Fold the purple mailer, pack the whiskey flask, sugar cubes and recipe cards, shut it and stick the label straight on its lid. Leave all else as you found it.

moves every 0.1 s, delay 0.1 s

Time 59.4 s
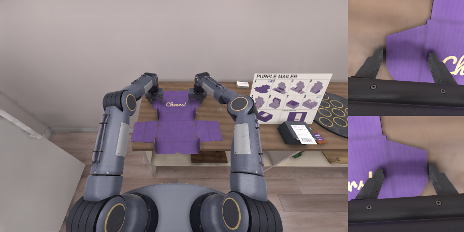C552 R536676418495598518600505500076e565600335 L470676417504598517600495501076e452591335 E500552

R491501499 L508500498
R492499499 L506499498
R493497498 L506497498
R493495498 L505495498
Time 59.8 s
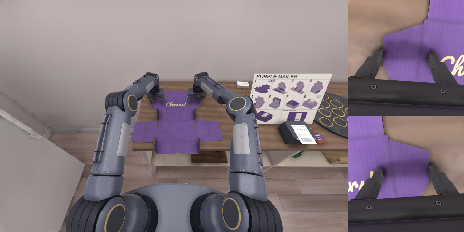C553 R535676418496598518600504501077e564600335 L471676417504598517600496501077e453591335 E500552

R493492498 L506492498
R492490498 L506490498
R492488497 L508488499
R491487497 L508487499
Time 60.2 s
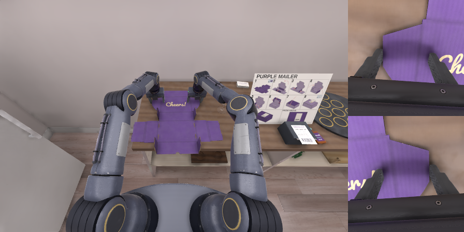C553 R535674418495598518600505501077e564598335 L471674417504598517600496501077e452590334 E500552

R489487498 L509487498
R490489498 L508489498
R498497498 L500497498
R507507498 L492507498
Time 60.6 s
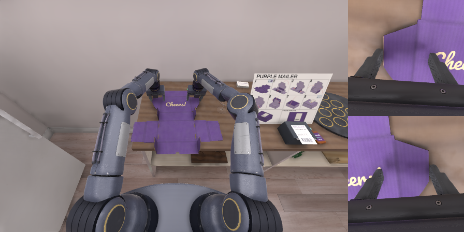C553 R534669418495598518600505501077e564597335 L473669417504598517600496501076e453588334 E500552

R508515499 L491515498
R503516499 L496517499
R496511498 L503511499
R492501498 L508501499
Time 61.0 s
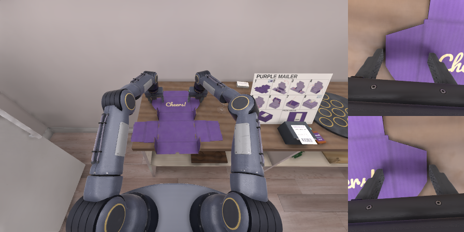C553 R536675417493598518600506501076e565600335 L470676417505598517600494500075e451591334 E500552

R492492498500500501500e496503502 L508491499501500499500
R491487499500500503500 L509487498501500497500
R489484498 L511484498500500496500
R485483498500500504500 L514483498500500496500
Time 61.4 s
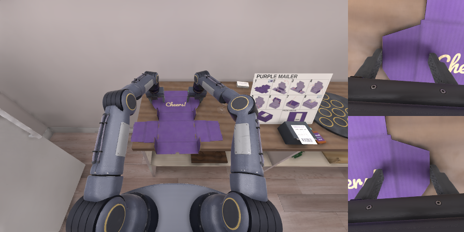C553 R534673417493598517600507501077e565598335 L472672417506598518600493501076e452588334 E500552

R482484498 L518484498500500496500
R480486498500499504500 L520486499500501496500
R477489498500499504500 L522489498500501496500
R477491498500500505500 L522492498500500496500
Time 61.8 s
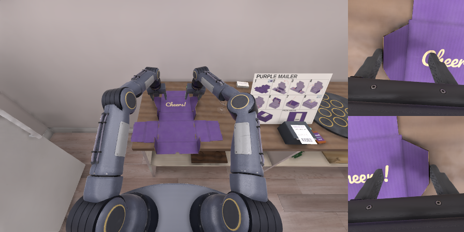C552 R529666418490598518599510501076e563596335 L478666417510598518600490501076e454587333 E500552

R478490498500500506500 L521490498500500494500
R479489498500500508490 L520490498500501492491
R482494499500500510500 L517494499500500489500
R485501499500500512474 L515501499500500488475
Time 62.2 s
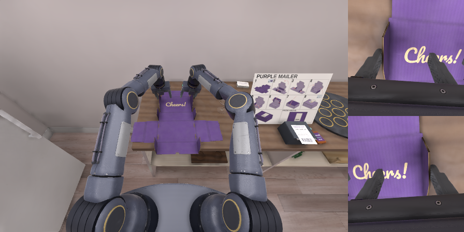C553 R520663417481597517598519501076e562596335 L486663417518597518598482500074e454586333 E500552

R489508498500500513500 L511508499500500487500
R493512498500500513481 L507512499500500488487
R497515498500500512500 L503515499500500489500
R497516499500500510500 L503516498500500490500
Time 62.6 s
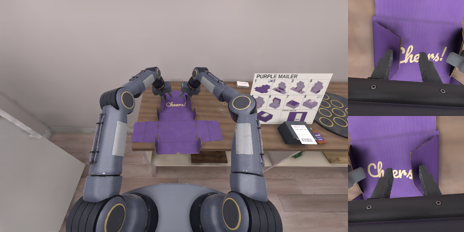C553 R516666417464592517593536501040e567601335 L490666417534592518594465501040e448590334 E500552

R498516499500500507500 L502516498500500493500
R498513499500500504500 L501513498500500496500
R500508499 L501508499500500498500
R502501499500500499511 L498501499500500500510
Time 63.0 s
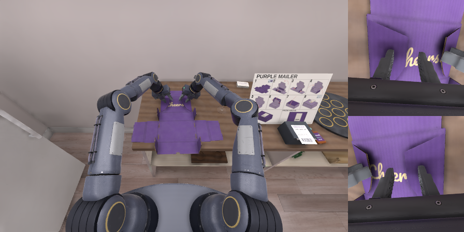C553 R515672417456588517590544501040e569606335 L491672417543589518590457501040e445593335 E500552

R507486499500500493500 L493486499500500507500
R513471499500500486526e488478500 L487471499500500514525
R519462497500500483500e488473498 L482461498500500517500
R524464495500500483518 L476463495500500517509
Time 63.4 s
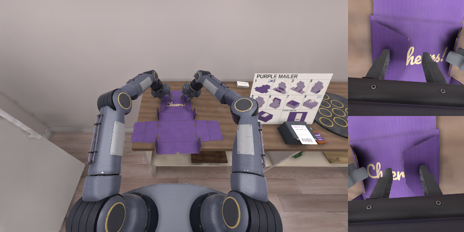C553 R518665417467593517594533501060e566598334 L488665417532593517595468501065e449586333 E500552

R529475489499500487500 L471475488499500513500
R532485482499499491505 L467485481498500508505
R536491477498499495500 L465491476498501505500
R536494475498500496505 L465493474498501504505e476477487
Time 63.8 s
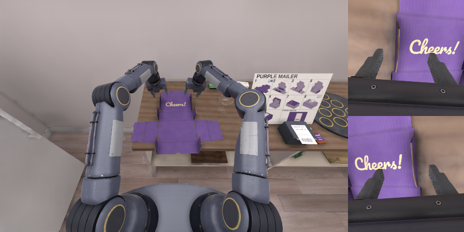C553 R531655412483597516599517501076e573587330 L475655412516597516599483501075e446574328 E500552

R534497473497500497500 L466497472497500503500
R531500470497500497506 L469500469497500503506
R526505463496499497500e529487481 L474505463496500503500
R522509457496499497506e528487480 L479509456496501502506
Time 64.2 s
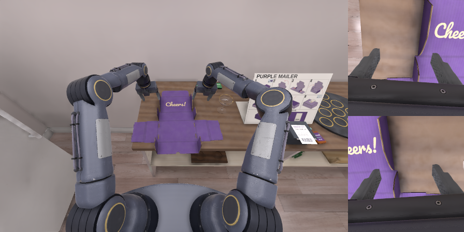C553 R545655401487598512599513501087e585580322 L462655400512599512599488501086e437565321 E500552

R517514453496499498500e525487479 L483514452496501502500
R516517450496500498506e522487478 L485517449496500502506
R514518448495500498500 L487517448495500502500
R514518448495500498506 L487518448495500502506
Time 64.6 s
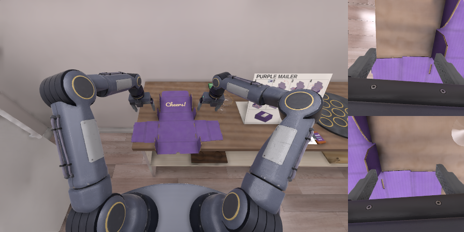C553 R552661381491599507600509501099e595574313 L455661381509599507600491501098e432557314 E500552

R514518447495499498500 L486518447495501502500
R514517451496500498500 L487517451496501502500
R509510468e509496489 L492510468
R503503487 L497504487499500501500
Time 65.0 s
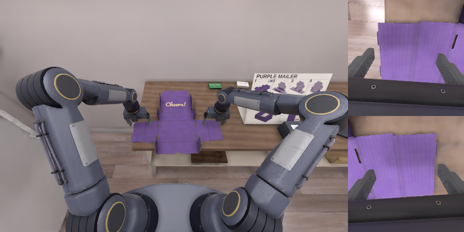C552 R557669361493600501600507501105e600569305 L450668361506600501600494500104e429552309 E500552

R500500499499499500500
hold
hold
hold
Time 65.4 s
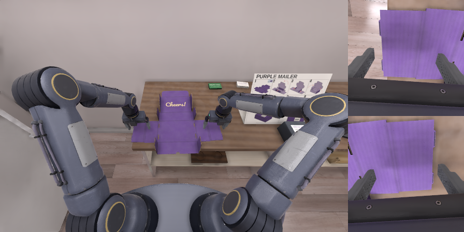C552 R558669360493600500600507501105e600570306 L450669359506600500600494500104e430552309 E500552

hold
R500509501 L500510498500499500500
R500519502500499499500 L500520496500498500500
R500521502 L500522496
R499515500 L501515498500499500500
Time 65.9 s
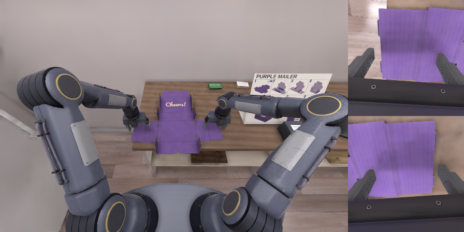C552 R558674361494600499600506502105e600573308 L450674359506600500600494502104e430555312 E500552

R496507499501500500500 L503508499
R494502499 L506502500
R491502499 L507499500
R489501498 L507499500
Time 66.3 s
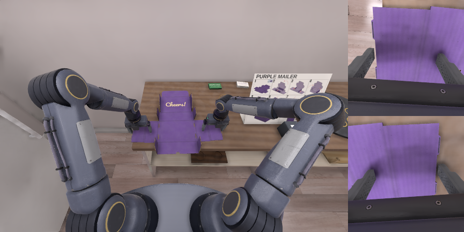C552 R557677361496600500600504502106e598574310 L451677359506600500600494503104e432556314 E500552

R490500498 L505499499
R492498499 L504497499500500499500
R493497499 L504495499
R493495499 L505494500
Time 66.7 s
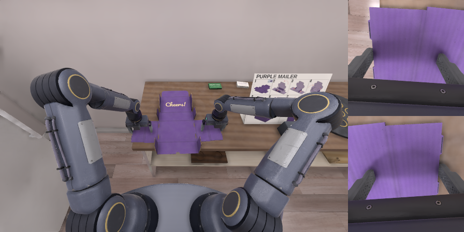C552 R556677361497600500600503502107e598573310 L452677358505600500600495503106e432556313 E500552

R494492499 L506493500
R493490499 L506491499
R492489499 L507489499
R491487498 L508488499
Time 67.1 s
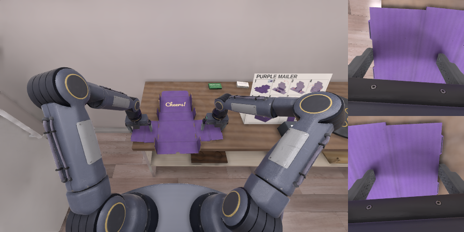C552 R556674361496600500600504502107e598572309 L452674359504600500600496503106e432554312 E500552

R488484498 L511485500
R486483498e499497498 L513483500
R483483498 L516483500
R484486498 L514486500
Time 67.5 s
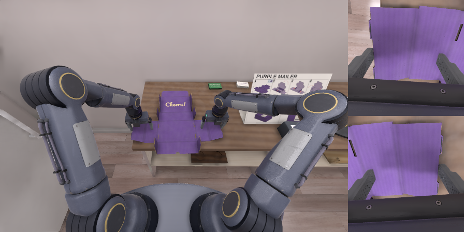C552 R554668361497600500600503502107e597569308 L454668359504600500600496503106e434551309 E500552

R500497499 L498497499
R518507499 L481508499
R520509499 L479509498
hold
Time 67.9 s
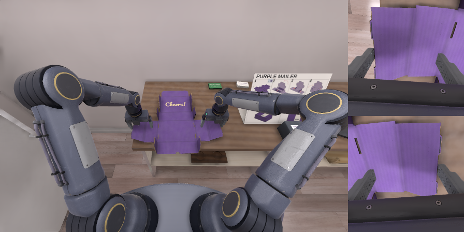C552 R557667361495600500600505502105e599569306 L451668359505600500600495503104e430551308 E500552

hold
hold
R499509500 L499509500
R499519501 L499519500
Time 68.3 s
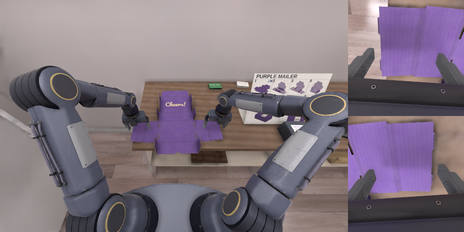C552 R558668361494600500600506502105e600570306 L450668359506600500600494503104e430552308 E500552

R498522500 L500522500
R497516500500500501500 L502516500501500499500
R494507499 L505507499
R491497499 L509498498
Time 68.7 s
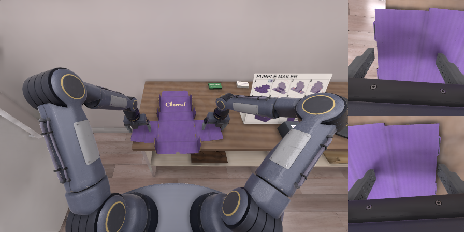C552 R557676361493600500600507502105e599574309 L450676359507600500600493503104e431556312 E500552

R489478498500500501500e498493496 L511479499500500499500
R487462498500500502500e499486490 L513462500500500498500
R482456498500500503500 L518455500500501497500
R478458499500500503500 L522458500500500497500
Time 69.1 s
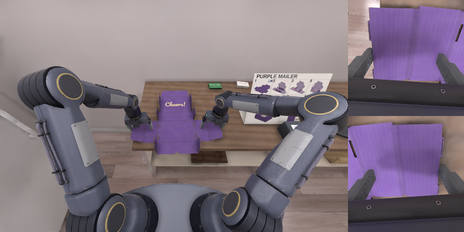C552 R553666361493600500600507502105e598568306 L454666359507600500600493503105e431550306 E500552

R472462499500500503500 L528462500500500497500
R467464499500499503490 L532464500500500497491
R465469498500499503500 L534469500500500497500
R463474498500500503475e487495506 L537474500501500497476
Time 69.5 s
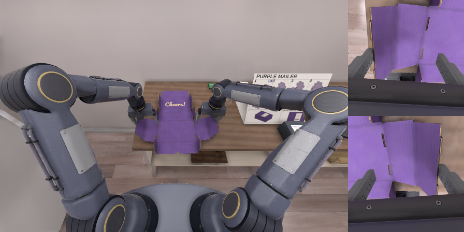C552 R542651361489599500599511503103e593562305 L465651359511599500599489503105e434545301 E500552

R462482497500500503500e487500510 L537482500500500497500
R465489498 L534488500
R477494498500500502500 L523494500500501498500
R494498499 L506498499
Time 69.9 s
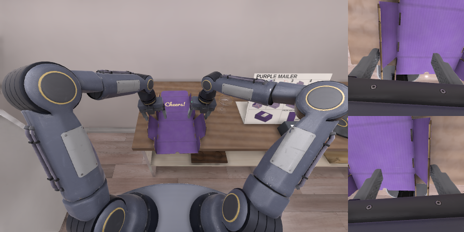C552 R527644361486599500599514503080e588562308 L480644360514599500599486503081e439544301 E500552

R516500500 L484500499
R532500500500500500500 L467500498
R541495500 L458496498
R538491500500501500504 L461491497500501500497
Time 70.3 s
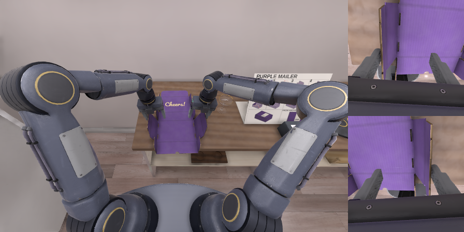C552 R535644361486599500599514502080e593561304 L472644359515599500599485502081e433544299 E500552

R521494504499507500500e508500494 L479494492502506501500
R500501508498513499508e497505508 L502502488503513501494
R488506511498517499500 L514506486503517502500
R486506510498517499504 L515507485503517502491
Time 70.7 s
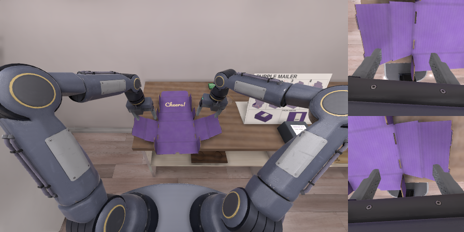C552 R541643364486599500599514490088e593561304 L466643356514599501599486490077e431542296 E500552

R486505510498517499500 L516506484504517501500
R486505510498517499504 L516506484503517501497
R486506510498518499500 L515506485503517502500
R486505510498517499504 L515507485503517502497
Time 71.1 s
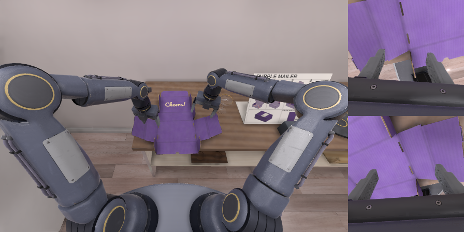C552 R536646368487599500593512466096e587562310 L473646350512599502593489466069e432541295 E500552

R485505510498517499500 L515507484503518502500
R486505510498517499504 L515506485503517501497
R486506509498518499500 L516506485503517501500
R487506509499518500504 L517507485503517502500
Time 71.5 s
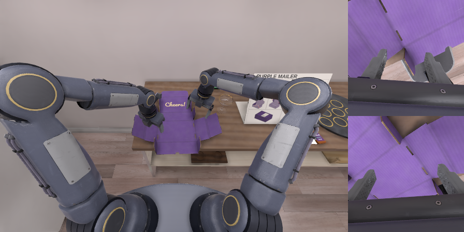C552 R530648373489599499582509443104e581564315 L479649344511599504582494444063e434541295 E500552

R487507509499517500500e489508511 L517508486503518502500
R487508508498517499500 L519508487503518502500
R486510507498518499500 L520509488502518502500
R486510506499518499500 L521509489502518502497
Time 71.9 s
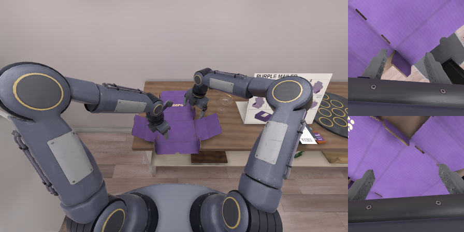C552 R524651376489599499565506424108e575567319 L486652339509599506565499424063e439542297 E500552

R487511505499519500500 L522510490503518503500
R486512505498519500500 L524511490503519503500
R487513504498519500500 L525512490502519503500
R486513504498519499500 L525512492502519502500
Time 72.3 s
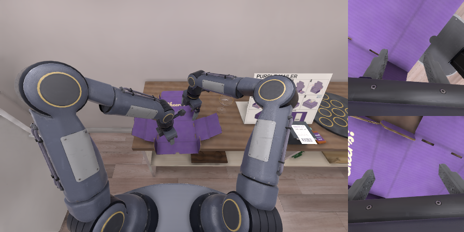C552 R519657379490599499542504409108e569569323 L496657335506600507543504410060e446544302 E500552

R486513504499519499500 L525512492502519502500
R486514504499519499500e486510509 L526511491502519503500
R487514503499519500500 L526512491502519503500
R488513503499518500500 L524511491502518503500
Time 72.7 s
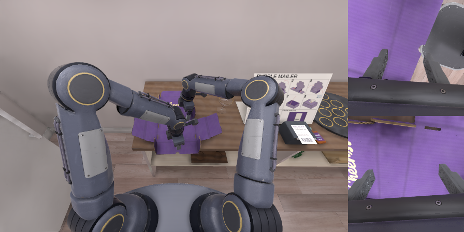C552 R513663381491600500516501401108e563572326 L507662332504600508517507402060e456547306 E500552

R492507502499511500500 L514507495501511502500
L505502497
R499499499500501500500
L500499499500500499500
